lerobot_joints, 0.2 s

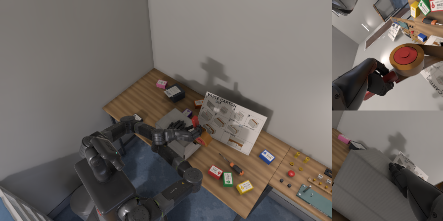R joints 78 2 -100 93 13 -75 93, 504 146 938, 41 11 -91, 87 24 42, 28, tips 50 105 74, 27 144 96, 4 153 101, -17 145 98, -40 123 86. L joints 60 22 -59 119 0 -59 -34, 542 -15 1175, 99 13 0, -13 99 1, 16, tips 17 -31 124, 20 -63 126, 5 -62 124, -12 -61 121, -27 -61 109. Torso joints 325. Base. Camera -23 -523 2273, 36 51 -78, 79 -61 -3
{"right_j1.pos": 78.0, "right_j2.pos": 1.6, "right_j3.pos": -100.3, "right_j4.pos": 92.5, "right_j5.pos": 12.6, "right_j6.pos": -75.3, "right_j7.pos": 93.2, "right_grip.pos": 30, "right_thumb_x.pos": 50.1, "right_thumb_y.pos": 105.3, "right_thumb_z.pos": 73.6, "right_index_x.pos": 26.6, "right_index_y.pos": 144.4, "right_index_z.pos": 95.8, "right_middle_x.pos": 4.3, "right_middle_y.pos": 152.9, "right_middle_z.pos": 101.5, "right_ring_x.pos": -17.2, "right_ring_y.pos": 144.6, "right_ring_z.pos": 98.2, "right_little_x.pos": -40.0, "right_little_y.pos": 122.6, "right_little_z.pos": 85.5, "left_j1.pos": 59.8, "left_j2.pos": 21.9, "left_j3.pos": -58.8, "left_j4.pos": 118.6, "left_j5.pos": -0.3, "left_j6.pos": -58.7, "left_j7.pos": -34.1, "left_grip.pos": 17, "left_thumb_x.pos": 16.7, "left_thumb_y.pos": -31.5, "left_thumb_z.pos": 124.0, "left_index_x.pos": 20.5, "left_index_y.pos": -62.7, "left_index_z.pos": 125.8, "left_middle_x.pos": 4.5, "left_middle_y.pos": -62.4, "left_middle_z.pos": 124.0, "left_ring_x.pos": -12.5, "left_ring_y.pos": -60.8, "left_ring_z.pos": 121.1, "left_little_x.pos": -27.3, "left_little_y.pos": -60.6, "left_little_z.pos": 108.7, "t1.pos": 325.1, "forward.pos": 0.0, "left.pos": 0.0, "turn_left.pos": 0.0}

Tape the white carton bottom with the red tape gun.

{"right_j1.pos": 77.8, "right_j2.pos": 1.6, "right_j3.pos": -100.1, "right_j4.pos": 91.9, "right_j5.pos": 14.3, "right_j6.pos": -74.7, "right_j7.pos": 92.6, "right_grip.pos": 28, "right_thumb_x.pos": 51.6, "right_thumb_y.pos": 104.3, "right_thumb_z.pos": 75.6, "right_index_x.pos": 26.5, "right_index_y.pos": 144.2, "right_index_z.pos": 96.1, "right_middle_x.pos": 3.3, "right_middle_y.pos": 149.0, "right_middle_z.pos": 106.0, "right_ring_x.pos": -18.2, "right_ring_y.pos": 145.6, "right_ring_z.pos": 94.7, "right_little_x.pos": -40.0, "right_little_y.pos": 123.2, "right_little_z.pos": 85.0, "left_j1.pos": 68.7, "left_j2.pos": 23.4, "left_j3.pos": -63.2, "left_j4.pos": 118.4, "left_j5.pos": 11.8, "left_j6.pos": -67.2, "left_j7.pos": -44.5, "left_grip.pos": 0, "left_thumb_x.pos": 16.1, "left_thumb_y.pos": -60.3, "left_thumb_z.pos": 112.1, "left_index_x.pos": 20.1, "left_index_y.pos": -42.8, "left_index_z.pos": 118.5, "left_middle_x.pos": 4.7, "left_middle_y.pos": -58.4, "left_middle_z.pos": 122.7, "left_ring_x.pos": -12.1, "left_ring_y.pos": -57.3, "left_ring_z.pos": 119.8, "left_little_x.pos": -27.1, "left_little_y.pos": -59.9, "left_little_z.pos": 108.5, "t1.pos": 325.0, "forward.pos": -0.1, "left.pos": 0.2, "turn_left.pos": 0.0}
